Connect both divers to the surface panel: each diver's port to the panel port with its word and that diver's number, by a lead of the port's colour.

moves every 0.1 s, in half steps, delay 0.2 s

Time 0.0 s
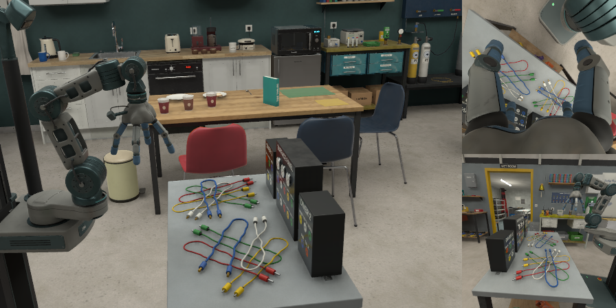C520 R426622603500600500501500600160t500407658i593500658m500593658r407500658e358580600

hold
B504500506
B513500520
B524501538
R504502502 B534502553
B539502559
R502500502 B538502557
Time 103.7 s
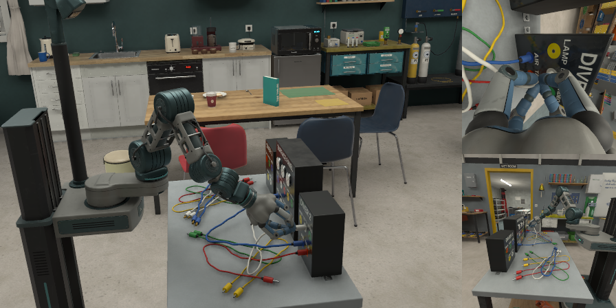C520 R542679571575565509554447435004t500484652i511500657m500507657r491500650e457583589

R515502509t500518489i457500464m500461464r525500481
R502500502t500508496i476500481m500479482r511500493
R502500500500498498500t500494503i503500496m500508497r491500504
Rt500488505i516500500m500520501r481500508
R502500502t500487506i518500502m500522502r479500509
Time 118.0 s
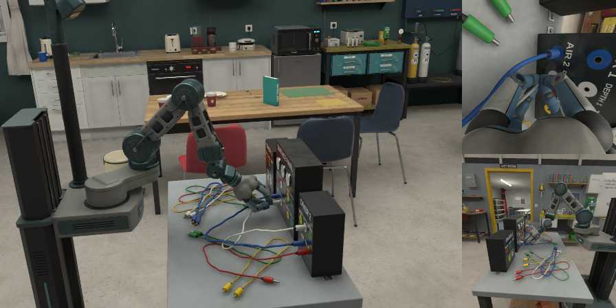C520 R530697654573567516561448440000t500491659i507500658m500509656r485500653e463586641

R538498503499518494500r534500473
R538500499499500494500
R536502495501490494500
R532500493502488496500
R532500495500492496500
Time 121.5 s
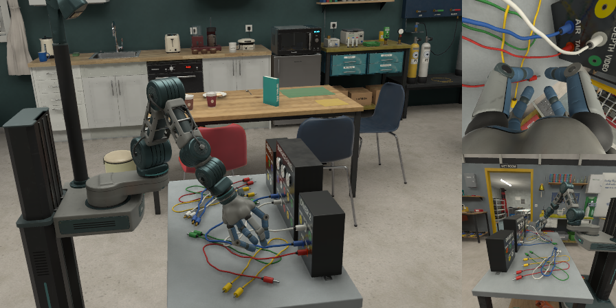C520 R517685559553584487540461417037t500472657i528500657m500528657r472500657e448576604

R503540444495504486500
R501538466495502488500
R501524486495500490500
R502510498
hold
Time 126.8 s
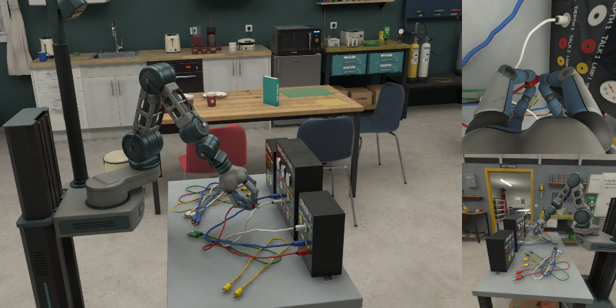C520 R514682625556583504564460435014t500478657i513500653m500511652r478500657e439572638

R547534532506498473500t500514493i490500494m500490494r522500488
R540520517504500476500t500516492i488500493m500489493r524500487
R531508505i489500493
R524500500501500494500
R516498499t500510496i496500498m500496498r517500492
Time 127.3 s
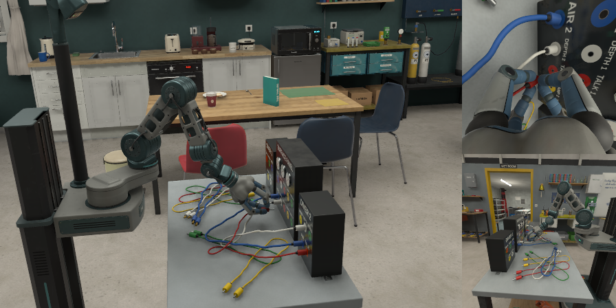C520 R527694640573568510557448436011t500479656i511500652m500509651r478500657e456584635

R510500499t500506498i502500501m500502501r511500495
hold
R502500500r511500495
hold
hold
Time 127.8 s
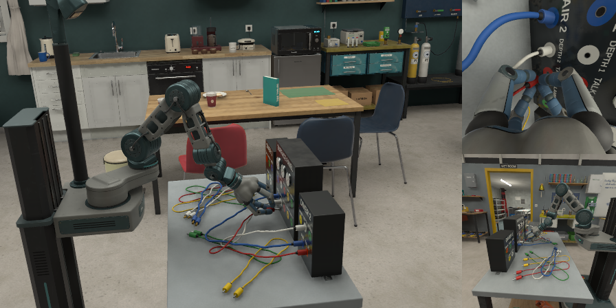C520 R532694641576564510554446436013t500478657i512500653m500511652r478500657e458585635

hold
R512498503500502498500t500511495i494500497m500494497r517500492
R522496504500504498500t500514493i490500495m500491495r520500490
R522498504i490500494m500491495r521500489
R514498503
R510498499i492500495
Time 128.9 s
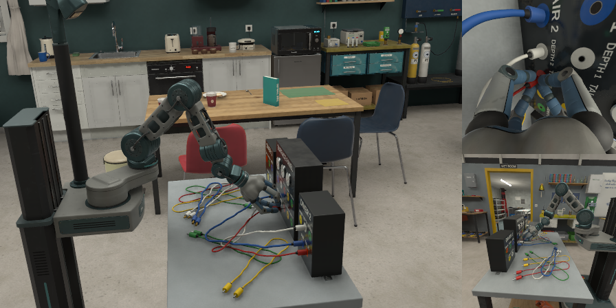C520 R537693642575565508553446435011t500479656i511500652m500509652r478500657e459586639

Rt500517491i486500491m500487491r527500484
Rt500520489i482500488m500483489r531500481
R504500500t500525485i476500482m500476482r538500474
R512500499500498502500t500528482i471500477m500472478r542500468
R520500500500496502500t500529480i470500474m500471475r544500465
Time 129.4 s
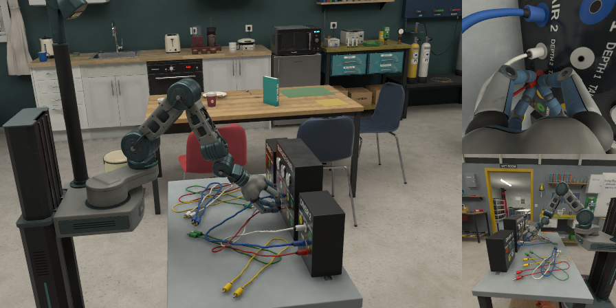C520 R538693641574567508555447435009t500480656i510500651m500508651r479500657e459585639

R520500502502500496500t500529481
R518502504501506490500t500522487i476500482m500478483r535500476
R510500503499504494500t500508497i491500495m500492495r513500494
R502498502500500500500t500499500i501500500m500501500r499500500
R502500500500498502500t500497500i503500500m500503500r497500500
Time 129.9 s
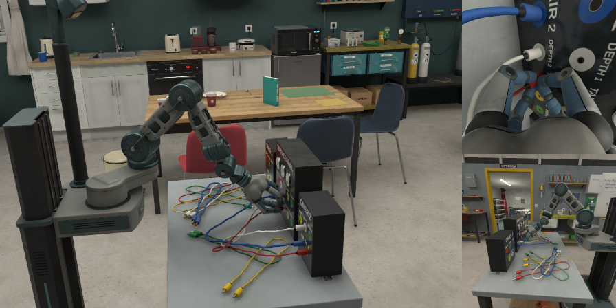C520 R540694642575566508554447435007t500481655i509500651m500507650r479500656e460586639

hold
R500498500
R498492500
R494484499r501500499
R488478499t500500502i506500505m500507506r499500500
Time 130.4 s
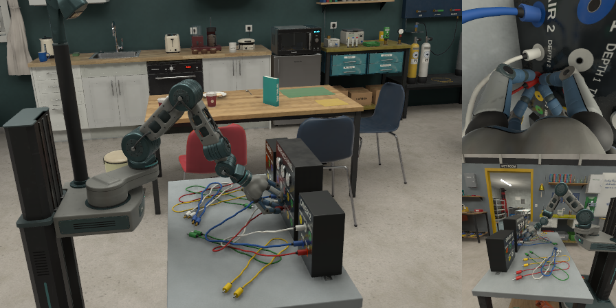C520 R540693642574566508554447435015t500477656i513500652m500511651r475500657e460586639

R474482496500498498500
R463490495t500501502i505500505r498500501
R457506492502498496500t500504501i500500503m500500503
R459522494t500505500i497500501m500498501
R473534494500498498500t500506499i495500500m500496500
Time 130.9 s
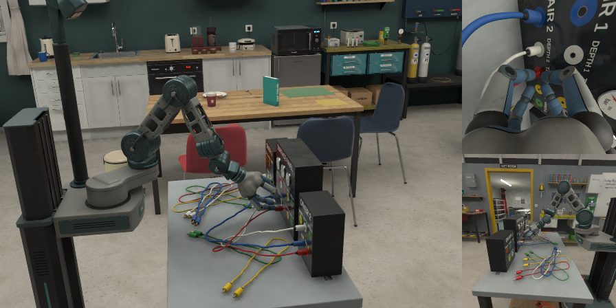C520 R534689641575565509554446436021t500477658i519500657m500517657r474500657e455582639

R488540499t500506500i494500500m500495500
R498534500t500505500i495500500m500495500
R504522500t500505500i495500500m500496500e512520497
R506510501t500505500i494500500m500495500
R506506501t500505500i494500499m500496500
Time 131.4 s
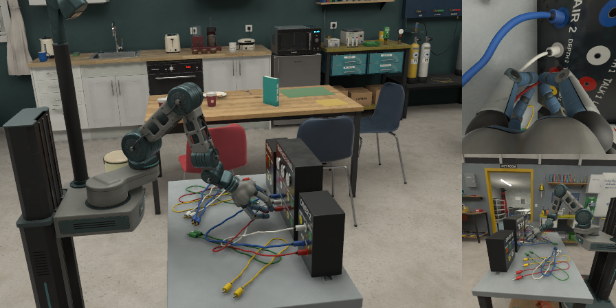C520 R529697640576564510554445436007t500486658i513500658m500512657r473500657e460587633

R510506501t500506500i493500499m500501500
R512504503t500507499i492500499m500501500
R516502505t500508499i491500498
R522500504t500509498i491500498
R528498503500496500500t500511494i484500491m500490495r511500496
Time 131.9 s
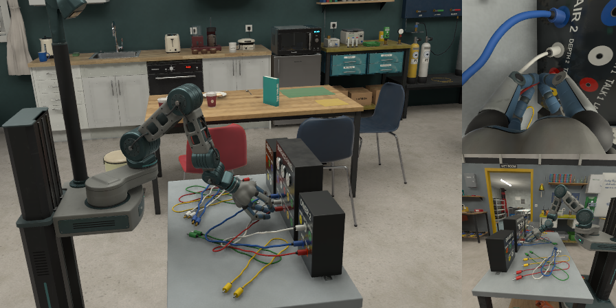C520 R530698640576564510554445436002t500489659i511500660m500511657r473500657e460588633

R536496501500492498500t500524484i466500476m500471481r530500484
R542496498500488498500t500535473i453500458m500457464r544500470
R546496498500486496500t500537471i451500453m500454459r540500469
R546494500500496496500r535500472
R546494502499512494500r531500475
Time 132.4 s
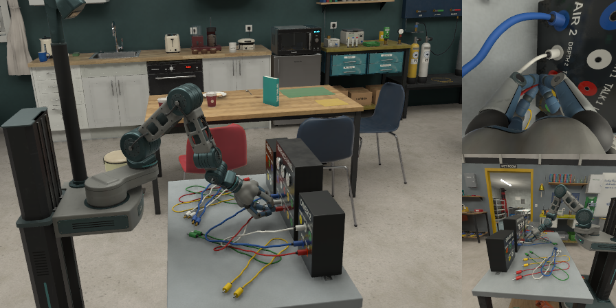C520 R531698641574566514559447439000t500491659i507500659m500510657r485500653e461588632

R545496506499526494500
R537500507499532494500
R537500505499518494500
R538502499499500494500
R536502495500488496500
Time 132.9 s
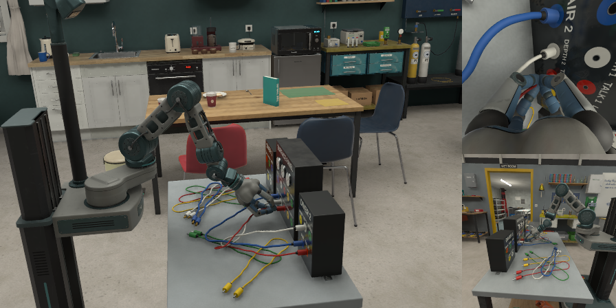C520 R532697641575566506552447433000t500491659i507500659m500509656r490500651e460587639

R532502495500486496500
hold
hold
R532500499500500496500
hold
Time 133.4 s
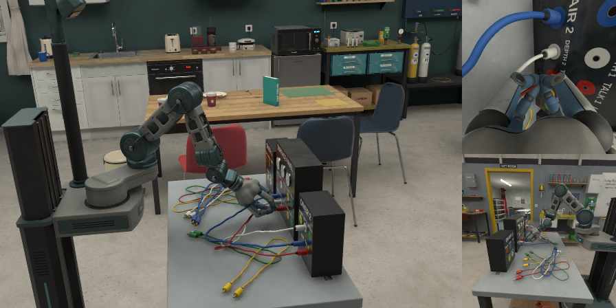C520 R532697641575565510555447436000t500491659i507500659m500509656r490500651e461588635

R528500500i452500455m500457461
R518500500t500524481i465500470m500468474r520500485
R506500499t500500494i494500491m500495493r500500499
R498498500t500482499i518500498m500516500r484500506
R494498499t500480500i521500500m500520502r481500508
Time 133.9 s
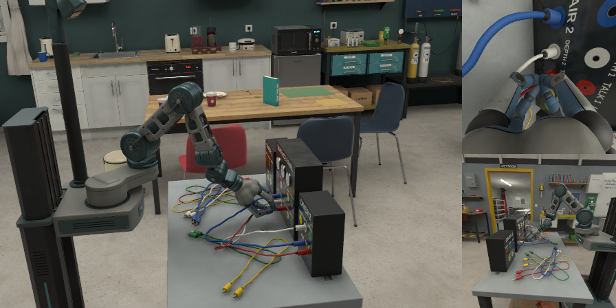C520 R532697641575565510555446436000t500491658i508500658m500509656r490500651e461588635

R486492497t500481501i520500501m500522504r480500508
R478482496500500502500t500487500i510500501m500510502r490500503
R469474491497500514500r498500500
R462468483495500531500m500498500
R450462460496508545500t500502500
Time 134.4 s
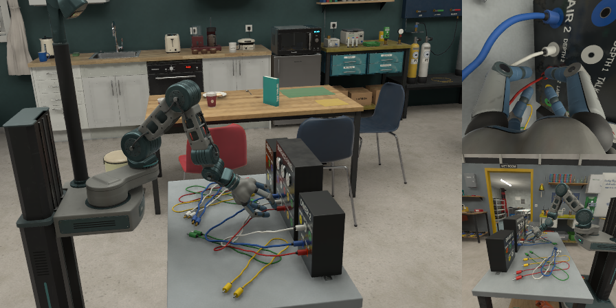C520 R529694640575565510555446436043t500468657i529500657m500530658r470500658e458585634

R440458433497520551500t500506501
R442462415502536548500r501500500
R450470410506548544500t500504500
R456478410507558536500
R460482411507564530500
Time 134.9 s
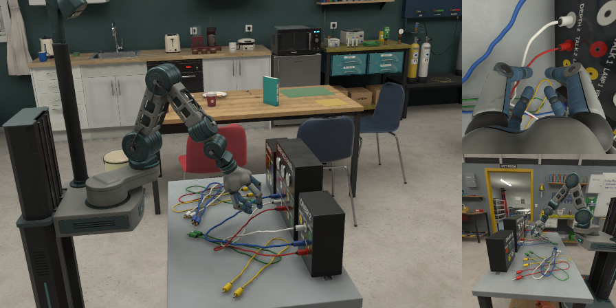C520 R514685626546589500559469426038t500471658i529500657m500528658r471500658e442572640

R464488413504568524500
R468490412502570520500
R470494412499572514500
R470496414495572512500
R472498416493572509500
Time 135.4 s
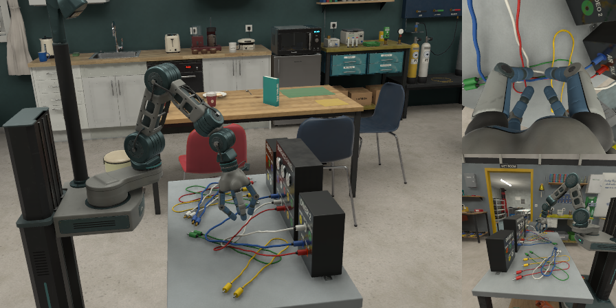C520 R504682602519597485512483402037t500472657i529500657m500528658r472500658e442571637

R475500418488570505500
R474504416486570503500
R477506418482570502500
R476508416478570500500
R479512418476566496500
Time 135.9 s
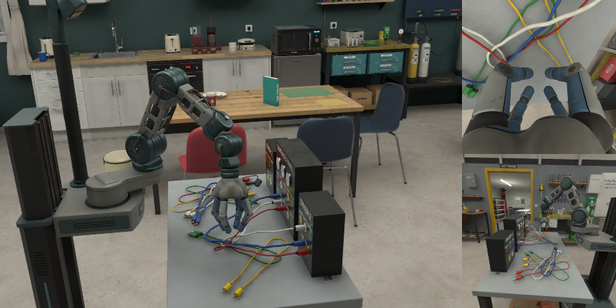C520 R496682579499596471451474417037t500472657i529500657m500528658r472500658e449574630

R478516416471564495500
R478522414467560495500e549548469
R481530419466550497500e553556469
R484538429466536501500e556562471
R491540449470520507500
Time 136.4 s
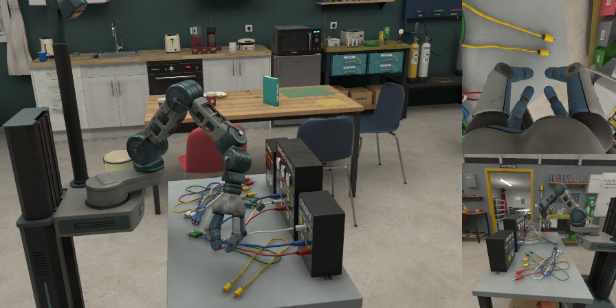C520 R489686556480587455414462466037t500472657i529500657m500528658r472500658e461583622

R495540470479506508500
R499528488487500507500
R500514496
hold
hold
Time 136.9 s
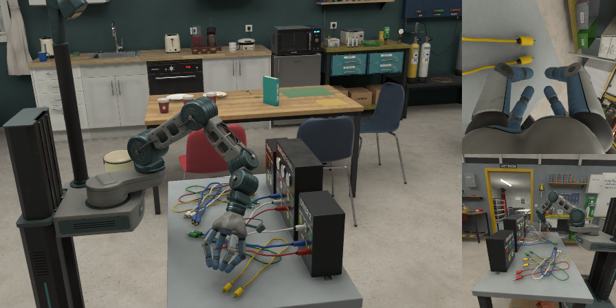C520 R487694546469575442413454486037t500472657i529500657m500528658r472500658e473596617

hold
R511504489492502503500
R524508476487504507500
R530524471483506512500
R526538476481506510500
R515542485486504505500
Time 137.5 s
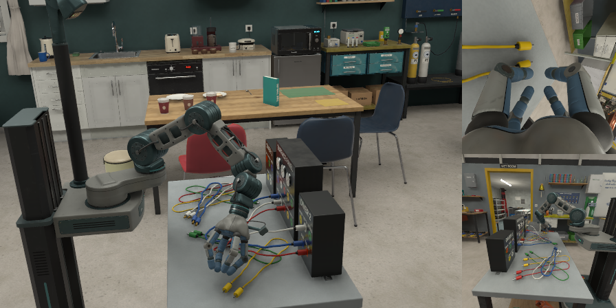C520 R489695544466572439414451490037t500472657i529500657m500528658r472500658e477601616

R507536493
R502526498
R500518500
R500510500
R500506500t500505500i494500500m500494500r506500500
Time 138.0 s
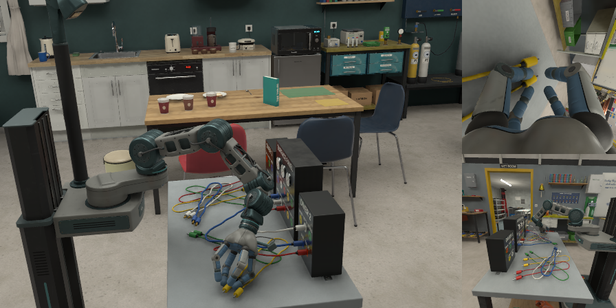C520 R493704540461564434416446497037t500472657i529500657m500528658r472500658e485615613

R500506502t500511500i488500500m500488500r511500500
R502508504t500511500i488500500
Rt500503499i495500498m500494498r505500498
R500508502t500511495i487500494m500486493r516500493
R500510502t500516491i481500489m500480488r524500487
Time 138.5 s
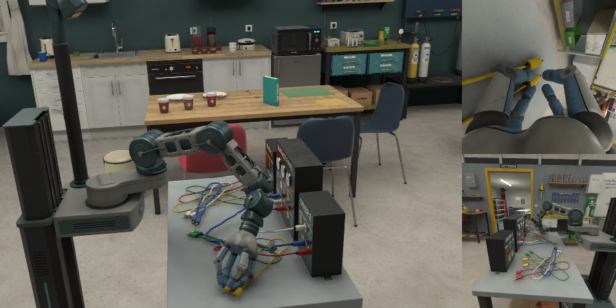C520 R493706540461564434416446497022t500478658i520500658m500519658r478500658e485616614

Rt500517492i481500490m500480489r526500487
R500508500i487500492m500487492r525500487
Rm500488493
hold
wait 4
R502494502t500518491i486500491m500486491r527500485
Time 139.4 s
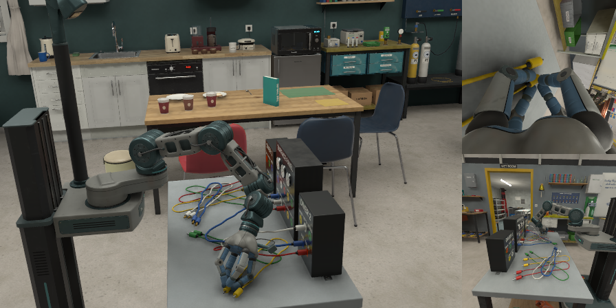C520 R493706540461564434416446498010t500479657i510500653m500509653r480500657e485617614

R502476504504498500500
R505452508506496497500t500516492i489500493m500489493r524500487
R507436515508490497500t500511496i496500498m500496498r517500493
R512426525510474501500t500509496i498500499m500499499r514500494
R515422535512458503500t500510496i497500498m500497498r516500493
R516424543512444505500t500512495i494500497m500494497r519500491
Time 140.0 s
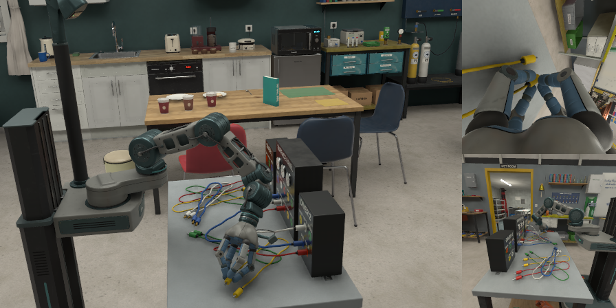C520 R494699542464567435415447494011t500479657i510500653m500509653r479500658e482608616

R518432545510434505500t500514494i491500495m500491495r521500489
R518442545510428505500t500516493i489500494m500489494r524500488
R516450545510428505500t500517491i487500492m500487492r526500485
R516456545509428505500t500518491i485500491m500485491r528500484
R518462545508426505500
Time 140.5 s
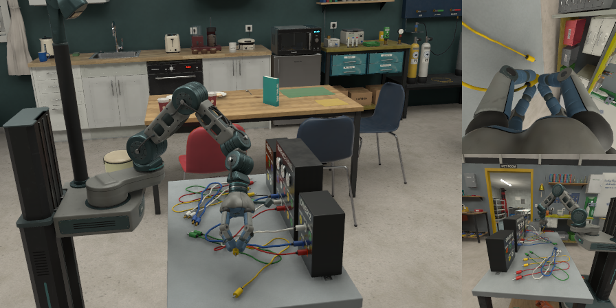C520 R500679553498573432434447446011t500479658i511500653m500509653r479500658e462584627

R516468543508424503500
R514472543508426503500i485500491
R516476545506426503500
R518478549506424503500
R519482551506424501500
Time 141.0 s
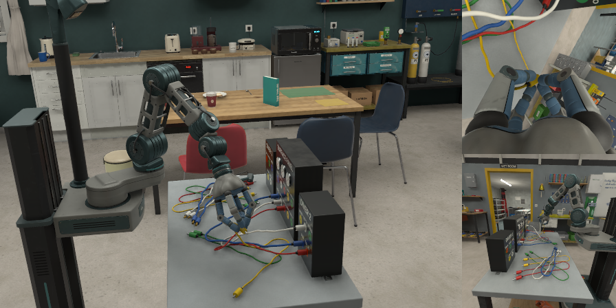C520 R505670566536578449486451414010t500479657i510500653m500508653r479500658e440570631

R521488554504424500500
R524494564504426498500
R525502576506432497500
R528516590506446495500
R529532602505464491500e523510492
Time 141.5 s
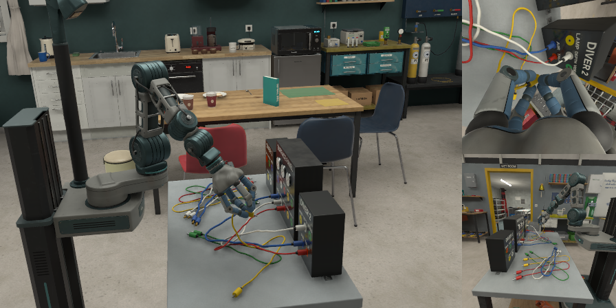C520 R511665582559579485544453424010t500479657i510500653m500508653r479500658e433567628

R530548608507482489500t500515492i488500493m500489493r525501486e529520507
R529560604507492489500t500517492i486500492m500487492r527501485e533528511
R531572596505498490500t500518491i485500491m500486491r528501484e550532498
R534580585505500488500e565542488
R538578569505500488500r528501484e573552484
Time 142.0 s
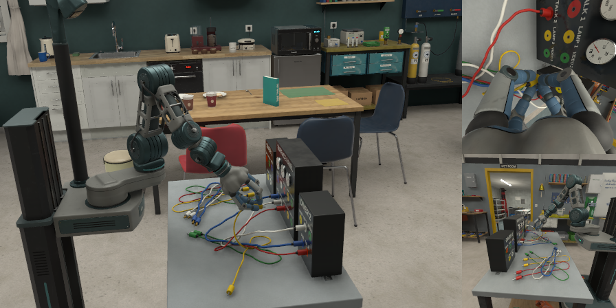C520 R519674609567574507561451438010t500479657i510500653m500508653r479500658e439571627

R541570557505500488500e573562483
R541550536503500488500
R540532521501500490500
R531514509
R524506504
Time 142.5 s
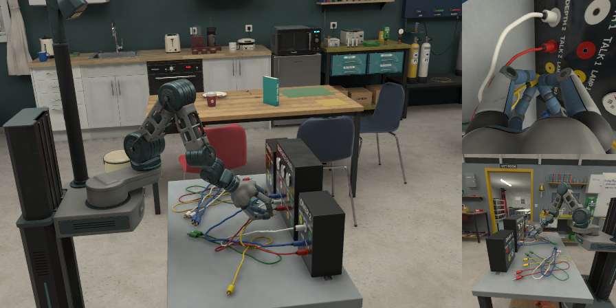C520 R528691625574567510556448436010t500479657i510500653m500508653r479500658e456584624

R516500499t500515492i488500493m500489493r525501486
R508500499t500510496i495500498m500496498r518501492
R504500500t500508496i498500499m500499499r515501493
Rr515501493
Rt500509496r515501493
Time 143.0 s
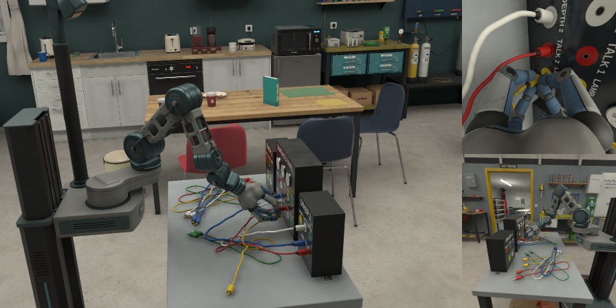C520 R535694627576564510554446436010t500479657i511500654m500508653r479500658e460587625

Rr515501493
hold
hold
R508498501500506500500t500513494i491500495m500492495r521501489
R516496503500512500500t500516493i488500493m500488493r525501487
R518496504500510500500t500518492i485500491m500486492r527501485
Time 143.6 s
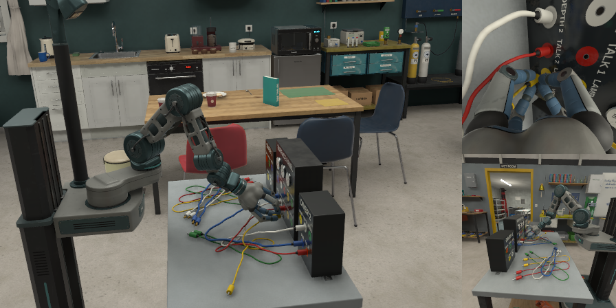C520 R536694627576564510554446436012t500478658i512500654m500510653r479500658e460587625

R514498503t500517492i487500492m500488493r526501486
R512498501t500516493i488500493m500489494r525501487
R510498501500500502500r525501487
R510498501500500504500r525501487
R512498501498502504500t500517491i486500491m500487491r527501484
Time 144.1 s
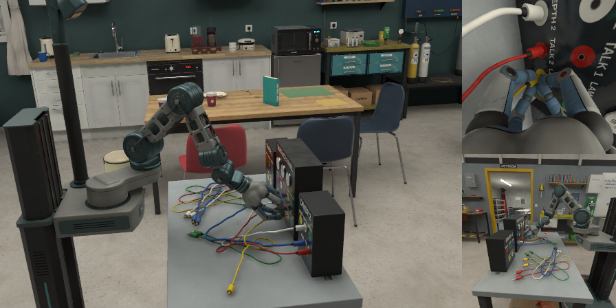C520 R539693628576565505551446433010t500479658i511500653m500508653r479500658e461587629

R510498501t500520489i482500488m500483488r531501481
R506498501500500500500t500523487i478500485m500479485r535501477
R504498500t500525485i475500481m500476482r539501473
Rt500528483i471500477m500473478r542501468
R504498500500500500500t500531480i467500472m500469473r547501462
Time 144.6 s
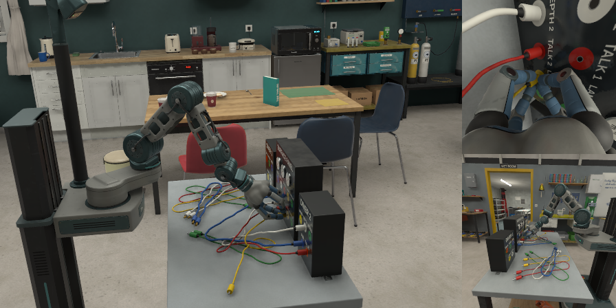C520 R541693628574567505552447433009t500479657i510500653m500507652r480500658e461586631

R508496499499494506500t500532480i466500471m500468472r547501461
R512496499499492510500t500532479r547501460
R512496503499504506500i466500470r547501460
R511498507500516498500
R507502505501508488500
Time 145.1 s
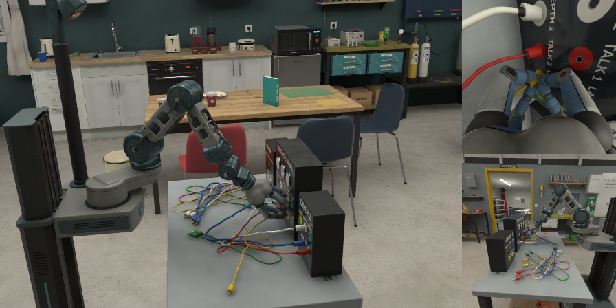C520 R541693628570571507557450435007t500480657i510500653m500506652r480500658e461585631

R506504499502496482500t500525486i473500479m500475480r538501473
R502504496501494490500t500509496i490500494m500491494r515500493
R500500498500496500500t500499500i501500500m500501500r499500500
Rt500497500i503500500m500503500r497500500
R500500498t500496500i504500500m500504500r496500500
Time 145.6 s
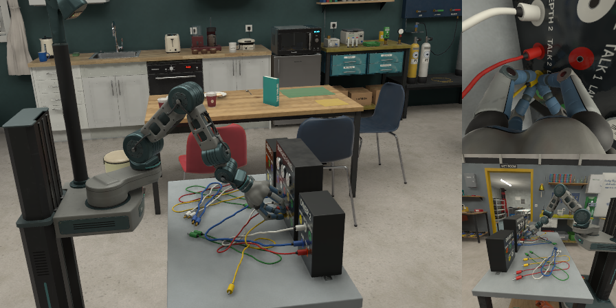C520 R541693628575566505551447433009t500479657i511500653m500507652r479500658e461586631

R498496500t500495499i509500501m500511502r496500499
R496492500t500495500i510500503m500513504r496500499
R494484501t500498500i509500503m500512504
R490478499500498498500t500503500i501500502m500502503r505500499
R480480498500496498500t500504500i500500502m500499502r505500500
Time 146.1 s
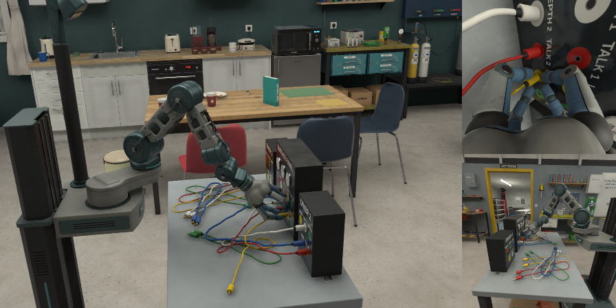C520 R541692628574567505552447433028t500472657i520500655m500519655r473500658e461585631

R467490495502494496500t500504500i498500501
R461508493502492496500t500504500i497500500m500496500r504500500
R461524491502494496500t500504500i496500500m500495500r505500500
R475538494t500504500i496500500m500495500r505500500
R490542499t500504500i496500500m500495500r505500500
